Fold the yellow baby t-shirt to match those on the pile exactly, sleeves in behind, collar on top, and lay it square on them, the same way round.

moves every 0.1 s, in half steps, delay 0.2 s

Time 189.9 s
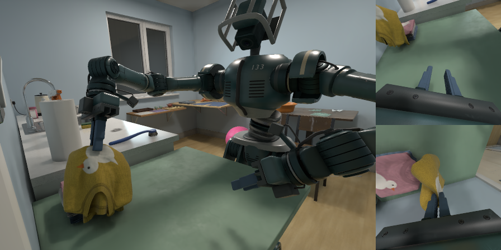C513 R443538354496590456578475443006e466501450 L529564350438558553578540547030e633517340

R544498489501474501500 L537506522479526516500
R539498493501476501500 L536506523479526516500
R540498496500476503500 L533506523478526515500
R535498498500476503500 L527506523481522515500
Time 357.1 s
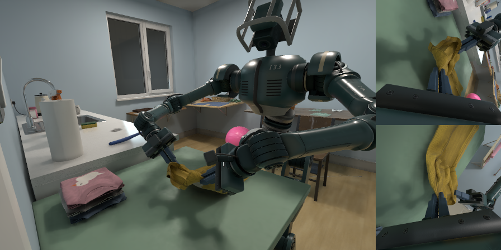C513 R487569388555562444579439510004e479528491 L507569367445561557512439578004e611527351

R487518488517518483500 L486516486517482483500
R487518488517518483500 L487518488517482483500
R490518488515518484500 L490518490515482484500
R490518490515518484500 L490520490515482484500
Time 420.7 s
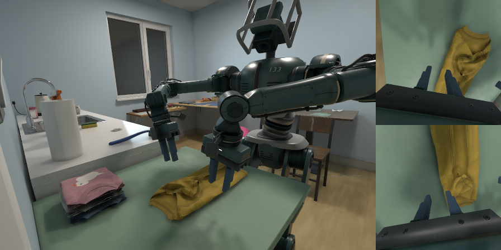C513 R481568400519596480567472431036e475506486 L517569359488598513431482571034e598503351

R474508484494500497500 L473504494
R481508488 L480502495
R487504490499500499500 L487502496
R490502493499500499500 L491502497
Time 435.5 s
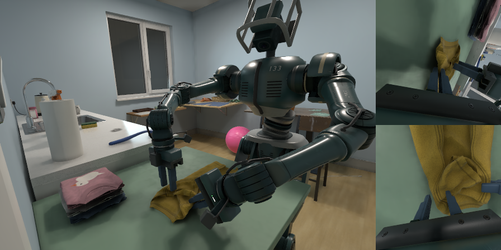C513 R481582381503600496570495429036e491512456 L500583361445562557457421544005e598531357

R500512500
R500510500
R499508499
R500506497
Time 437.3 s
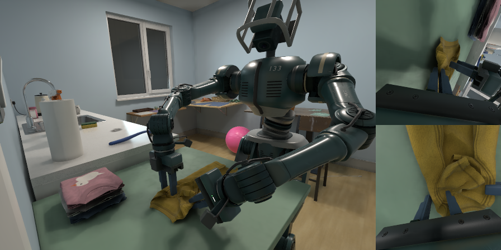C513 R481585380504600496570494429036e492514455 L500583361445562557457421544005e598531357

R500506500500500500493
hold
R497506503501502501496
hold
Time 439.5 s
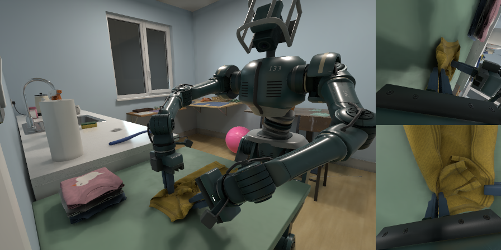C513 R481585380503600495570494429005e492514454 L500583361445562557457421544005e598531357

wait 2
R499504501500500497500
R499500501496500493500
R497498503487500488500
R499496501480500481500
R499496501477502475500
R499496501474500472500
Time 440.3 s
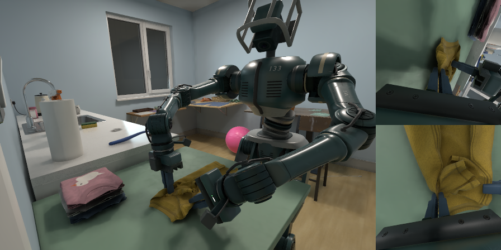C513 R481585380508599491569488429004e490515457 L500583361445561557457421544005e598531357

R499496501472500474500
R499494501472500474500
R499494501472500474500
R499496501472500474500
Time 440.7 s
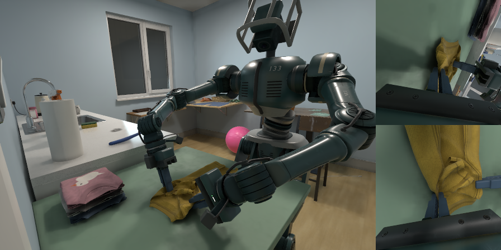C513 R481584380526593474565463433004e485519466 L500583361445562557457421544005e598531357

R499496501472500474500
R497496500472500474500
R496496502474500475500
R499496501477500478500e503524511
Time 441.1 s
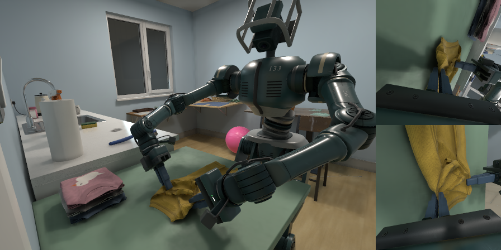C513 R481583380542580457556440443004e483526474 L500583361445562557457421544005e598531357

R499498501483500483500
R500498500488500489500
R500500500494500494500 L500500500499502501500
R501498499497498500500 L500498500497502503500
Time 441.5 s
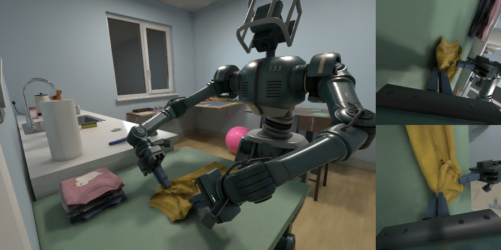C513 R480583381553565445545424454004e484531476 L500583361445562557457421544005e598531357

R501496501496496504500 L501496501496504504500
R501494501494492506500 L501494501493506507500
R500492503492490509500 L501490501492510509500
R501488501488488510500 L501488501489512512500
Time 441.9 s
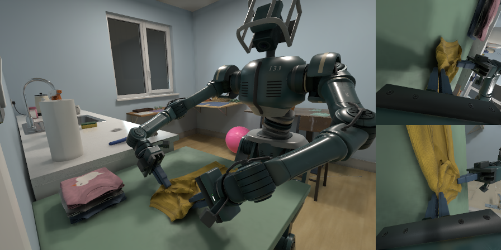C513 R480582381554562444545422457004e484532477 L500582361445562557459421546005e598531357

R504486504485486513500 L503486503489514514500
R506486506485484516500 L506484506486518517500
R507482504483480517500 L507484507482520519500
R506480506481478520500 L507482507481522520500
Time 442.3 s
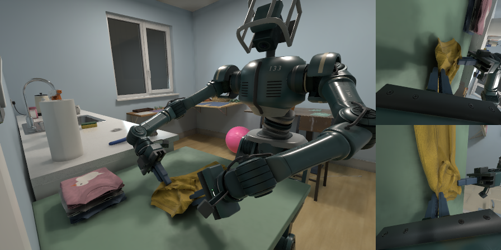C513 R481580381555562444554422467004e484532479 L500580362445562556469422555005e600531356

R509480508479476522500 L507480507479522522500
R510482510479476522500 L509480508479524522500
R510482510478476520500e491494519 L513480510479524522500
R512480511478476520500 L513482510479524522500
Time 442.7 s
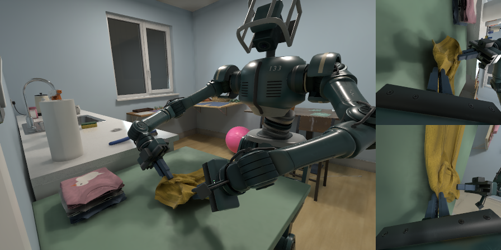C513 R482576382554562444568428486004e482532482 L502576363445561557489428568005e603530355

R510480512479476522500 L512482511479522522500
R513482512481476520500 L513482512479522522500
R514484514481478520500 L514484514481524520500
R514484514481478520500 L516484512481524520500
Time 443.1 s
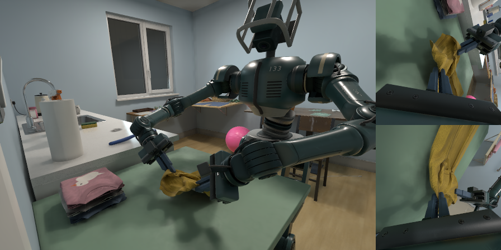C513 R484572385555562444579439509004e481531486 L504572365445561557512439578005e607530353

R514486514481478520500 L516484515481522520500
R516488515481476520500 L517486514479522522500
R517486517481476520500 L517488517481522520500
R516486518481478520500 L517488517481522520500
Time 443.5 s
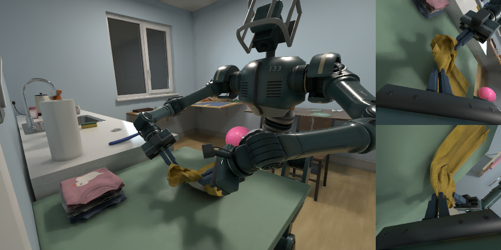C513 R487569387554562444584454530004e480531490 L507569368445561557533454582005e611530351

R517488517479478519500 L517488517479522519500
R517490517479478519500 L519488515479522519500
R519490518481478520500 L520490516481522520500
R517492519481478520500e496496524 L520492516481522520500
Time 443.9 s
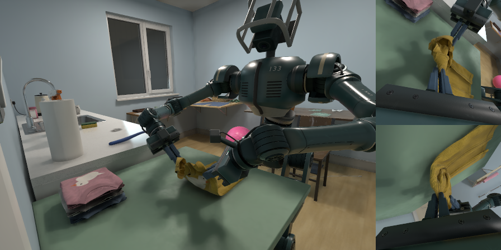C513 R491566391555562444582472549004e479532495 L511566371445562556552472581005e615530351

R517494519482480519500 L519494518482522519500
R519494518482480519500 L519494518482522519500
R519494518482480519500 L522494518482520519500
R520496519482478519500 L522494518482520519500
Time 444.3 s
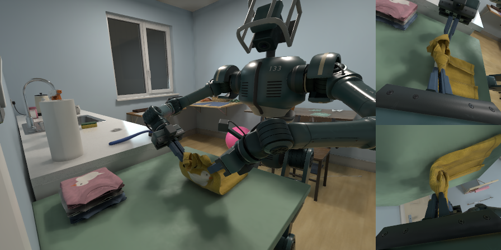C513 R495564395555562444576491564004e479531499 L515564375445562557567491574005e620530350

R520498519482478519500 L520498519482520519500
R520498519482480519500 L520498519482520519500
R520498519483480517500 L520500519482520519500
R520500519483480517500 L522500518483520517500
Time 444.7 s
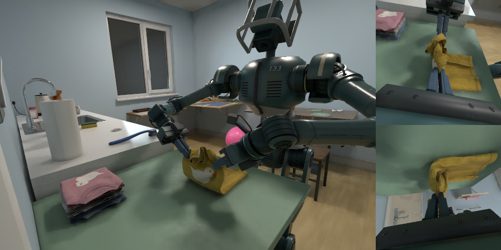C513 R499563398555562444566510575004e479532504 L519563379445561557577510563005e624531350

R519502518483480517500 L519502518482520516500
R517504519482480516500 L520502516482520516500
R519504521482480516500 L519504518483520517500
R519504518483482517500 L519506518483518517500
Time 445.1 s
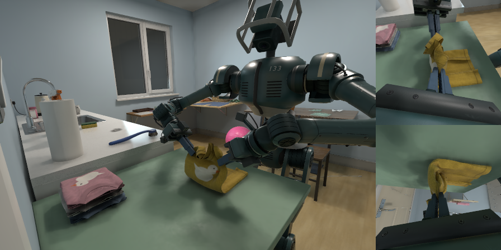C513 R503563402554562444552527581004e479533508 L523563383445562557582528549005e628531350

R519506518483482517500 L519506518483518517500
R517506517483482517500e500498517 L519508518483518517500
R517508517485482516500e500498517 L517508517485518516500e517498500
R517508517485482516500e503500517 L519508515485518516500
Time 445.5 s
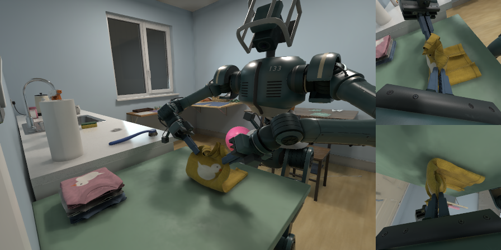C513 R507564406554562444536543583004e480534512 L527564386445562556584543534005e632532350

R517510517485482516500 L517510514485518516500
R516512515485482516500 L517512517485518516500
R516514515485482516500 L516512515483518515500
R514512514485482516500 L514512514483518515500
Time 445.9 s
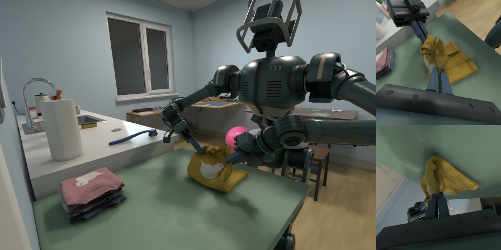C513 R511566410554562444520556581004e481534516 L531566390445561557581556518005e636532351

R513512512485482516500 L513514512485516516500
R513514512485482516500 L513514512485516516500
R513514512485484516500 L512514511485518516500
R512514511486484514500 L512514511485518516500
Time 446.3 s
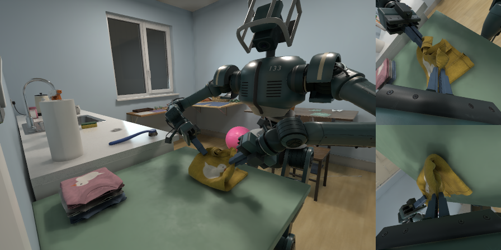C513 R514569413555562444503565576004e482535518 L534569393445562557575566501005e639533351

R509516511485484513500 L512516508485516516500
R509516508485482513500 L512516508486516514500
R509516508486484514500 L509516508486516514500
R507516507486484514500 L507516507486516514500
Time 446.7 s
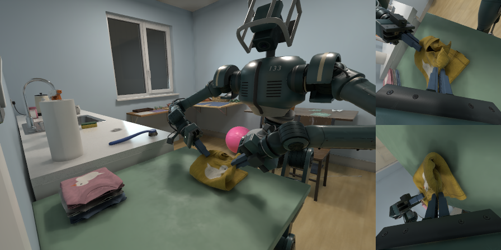C513 R516572415555562444487573568004e483537521 L536572395445562556566573485005e641535352

R507516507488486513500 L507516507488514513500
R504514504489488512500 L506514506489512512500
R504512504490488510500 L504512504489512509500
R503510503492490509500 L503510503490510507500
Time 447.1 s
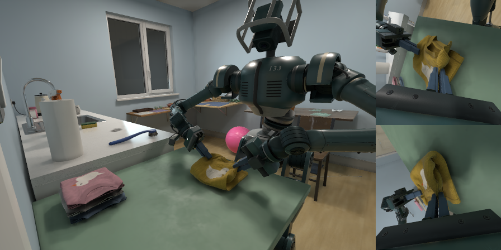C513 R518575416555562444472577558004e484538522 L538575397445561557556577471005e642536353

R501508501493492507500 L501508501493508507500
R501506501494494506500 L501506501494506506500
R501504501496496504500
L501502501499502501500
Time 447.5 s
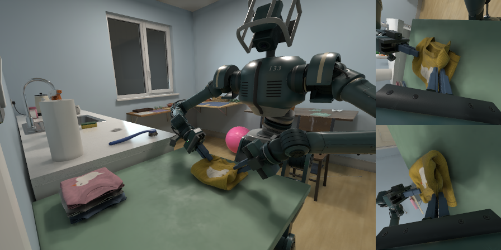C513 R519577417555562444463578551004e485539523 L539577397445562557549578462005e643537354

L500502500499502501500
hold
hold
hold
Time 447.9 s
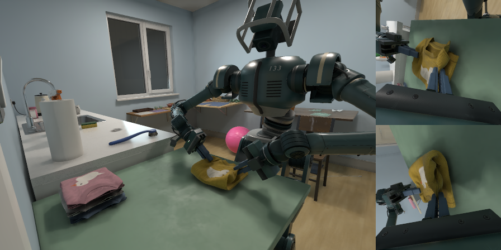C513 R519578417555562444461578549004e485539523 L539578397445562557547579460005e643537354

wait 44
R500502500500500500514 L500502500500500500513
R500504500
R500504500 L500502500
hold
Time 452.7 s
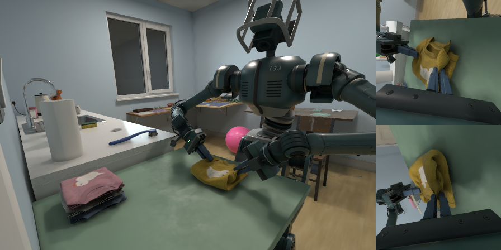C513 R519578417555562444461578549013e485539523 L539578397445562557547579460010e643537354

R497500503 L503502497
R496500504 L506500494
R492500509 L511498488
R488500513 L518496484
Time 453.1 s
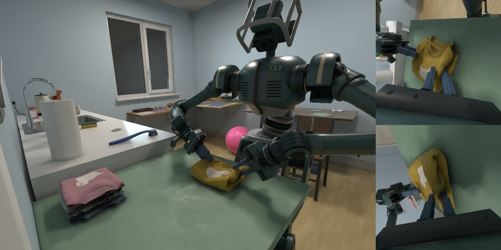C513 R518578418555562444461578549018e485539523 L539579397445562557547579459018e643537354

R482496519 L526494475
R478494523 L529488470
R477488525500498503500e495476523 L525486474501496496500
R478486523502498504500 L517486483505490491500
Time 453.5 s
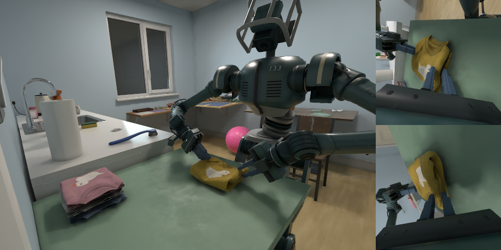C513 R516578421555562444461578549018e485538526 L543578393445562556547578459018e647535354

R483486517506500506500 L511484488508486486500
R490488513510500510500 L511486488508482483500
R493488510510498512500 L511486488509480479500
R495490509510498512500 L511486488511478477500
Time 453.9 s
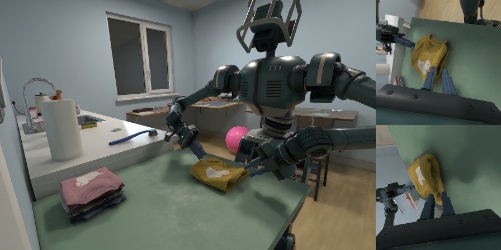C513 R512575425553565446459575551018e484534530 L547574389446564555555576466018e651532353

R495490509512500511500 L510484490511476474500
R496492507513500512500 L508486494511476474500
R497492506512498514500 L507486496512474473500
R497492503510498512500 L506490494512474473500
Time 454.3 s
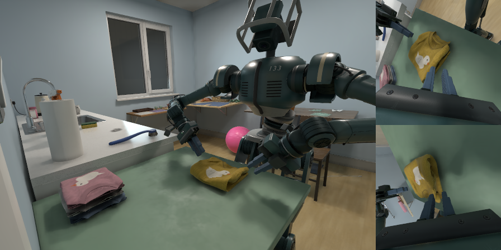C513 R510573427547574452452567556018e482531529 L549571387448569551572567482018e652528352

R497494503512500511500 L504492496514472474500
R497496503512500511500 L503492497512472476500
R500498503510498512500 L501494499511470477500
R500498503510498512524 L501492499509468479524
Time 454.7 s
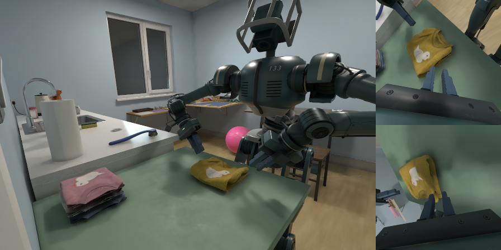C513 R510571428540582459446558561018e481529526 L550569386452574548585553503018e651526351

R499496501512498511500 L501494499509468479500
R499496501512498511500 L503494497509468479500
R500498500510498512500 L501494499511468480500
R503498500510500512500 L501494499511468480500e491488495
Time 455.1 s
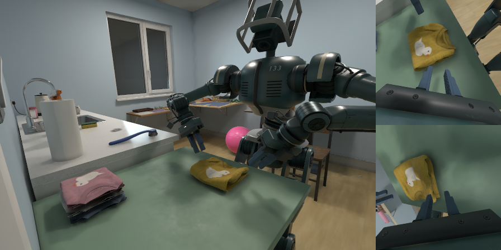C513 R510571428534588466440548564034e479528522 L550568385454578542589538526034e650524350

R503498497512500511500 L501494499509468479500
R503498497512498511500 L501494499509466479500
R503500497510498510500 L501496499509466479500
R501500499509500511500 L501496499509468479500
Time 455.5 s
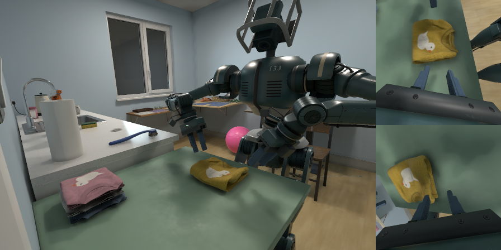C513 R510570428526593473436538567042e478528516 L551566385457582538584522549042e649522349

R501500499506500508500 L501496499509468479500
R503500500506498506500 L501498499511468480500
L503498500511468480500
R501500499503500503500 L503498500509468479500
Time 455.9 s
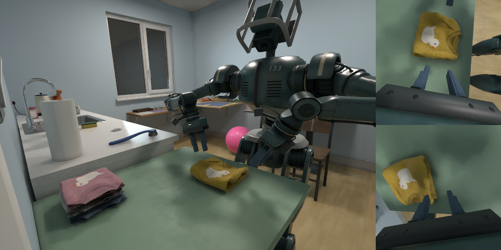C513 R510570427520596478434530569042e477528511 L551565385461586534572506569042e646522349

L503498500509468479500
L501500499509466479500
L501500499509466481500
L501500499507466484500
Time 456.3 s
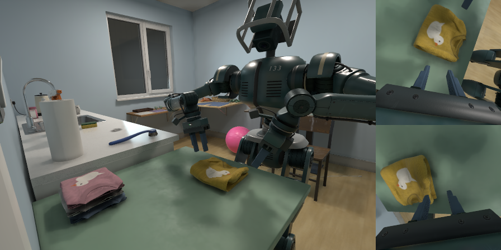C513 R511570427519596480433527569042e477527509 L552565385467589532554490583042e643522348

L500500500505464486500
L500500500505464486500
L500502500507464487500
L500502500507462487500
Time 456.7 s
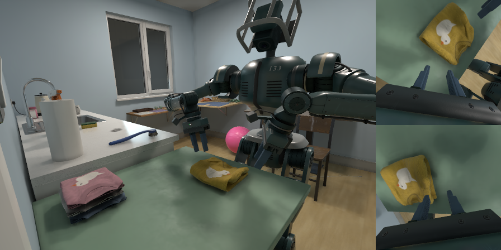C513 R511570427519596480433527569042e477527509 L552565385470591528529481594042e640522348

L499502501505462486500
L499500501505464486500
L499500501504464487500
L499500501504462487500
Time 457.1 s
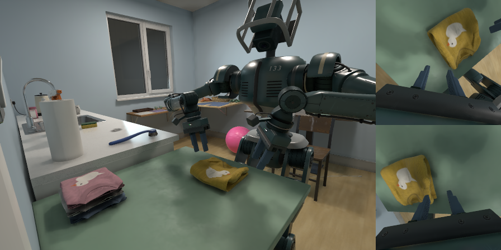C513 R511570427519596480433527569042e477528509 L552566385472593524502475597042e638522347

L499502501505462486500
L497502503505464486500e484496496
L497502503505466486500
L497502503505468489500
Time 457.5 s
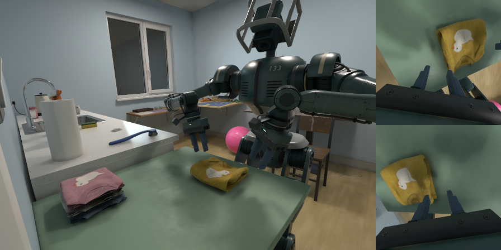C513 R511570427519596480433527569042e477528509 L551566385475595520473473592042e635522347

L499502501504470490500
L500502503504474490500
L500500503504476490500
L499500501503478491500
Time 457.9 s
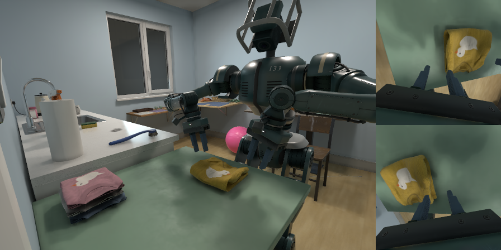C513 R511570427519596480433527569042e477528509 L551566386479596518451473583042e632522347

L499502501503482494500
L499502501503486494500
L499502501501488496500
L499500501500490497500
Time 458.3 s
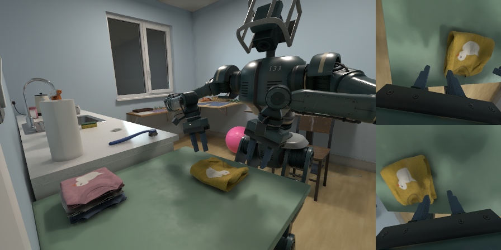C513 R511570427519596480433527569042e477528509 L551566386482597518438475574042e630522347

L501500501500494497500
L501500501501496499500
hold
hold
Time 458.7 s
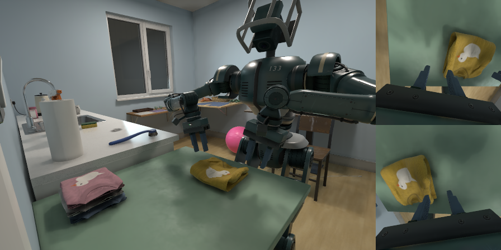C513 R511570427519596480433527569042e477528509 L551566386483597517433476570042e629523347

hold
R501500499
hold
R503500494
R504500493501500501500
R507500490
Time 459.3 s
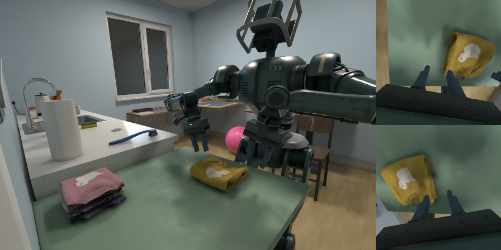C513 R511570427519596480433527569042e477528509 L551566386483597517432476569042e629523347

R507502490503500503500
R505502491
R505502491503500503500
R505502491
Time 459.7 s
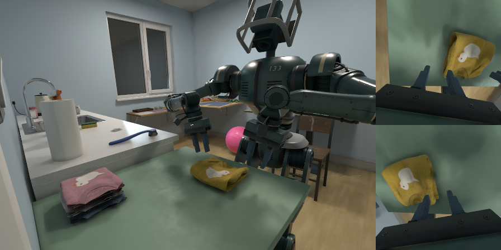C513 R512570425518597481433526569042e477528506 L551566386483597517432476569042e629523347

R507502490501500501500
R505504491501500501500
R505504491503500503500
R505504491503500503500
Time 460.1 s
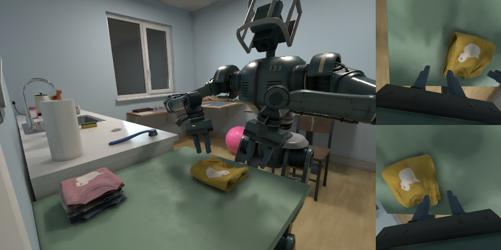C513 R513571423517597483432524570042e477529502 L551566386483597517432476569042e629523347

R505504491503500503500
R505506491503500503500
R505506491503500503500
R504506493
